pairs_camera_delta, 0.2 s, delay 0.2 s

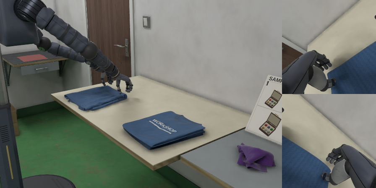R -112 -20 2042, 8 93 36, 81 -27 53, 34, tips 15 21 124, 21 70 125, 4 70 126, -12 71 122, -28 73 109. L -235 -75 2207, 8 93 36, -81 27 -52, 34, tips 15 -22 124, 21 -71 125, 4 -70 125, -13 -71 122, -27 -73 109. Base. Camera 1489, -2 -95 -32

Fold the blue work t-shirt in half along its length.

R: position x=-4 y=-25 z=-10 rotation rx=+0.0 ry=-0.1 rz=+0.0 grip=-2 thumb thumb_x=+0 thumb_y=+2 thumb_z=+0 index index_x=+0 index_y=+1 index_z=+0 middle middle_x=+0 middle_y=+0 middle_z=+0 ring ring_x=+0 ring_y=+0 ring_z=-1 little little_x=+0 little_y=+0 little_z=+0 | L: position x=-3 y=-24 z=-11 grip=-1 thumb thumb_x=+0 thumb_y=-1 thumb_z=+0 index index_x=+0 index_y=+0 index_z=+0 middle middle_x=+0 middle_y=+0 middle_z=+0 ring ring_x=+0 ring_y=+0 ring_z=+0 little little_x=+0 little_y=+0 little_z=+1 | base forward=+0 left=+0 turn_left=+0.0
